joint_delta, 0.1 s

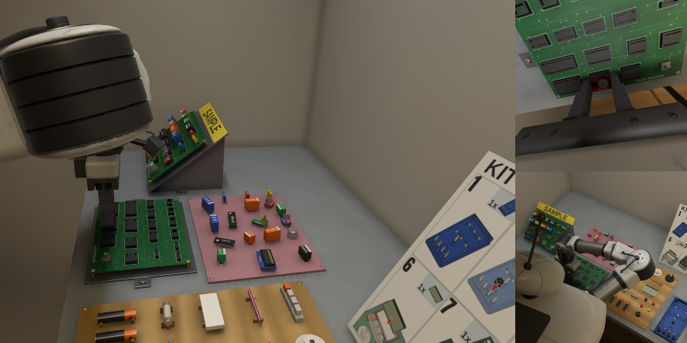R joints 42 109 -93 132 -77 75 98, 561 147 894, -1 0 -100, -17 -98 0, 31. Torso joints 605. Camera 496 -552 1293, 41 81 -41, 91 -42 7

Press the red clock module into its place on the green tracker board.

R490490474499477488507470
